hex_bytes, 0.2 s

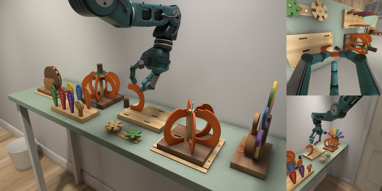R -10 241 709, -46 82 34, -28 -50 82, 28, tips 0 -22 152, 19 11 152, -19 11 152. Base. Camera 381, 0 37 93, 100 1 0

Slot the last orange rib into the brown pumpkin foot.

7F6800839800800800CF4800800800800800800800800800800800800
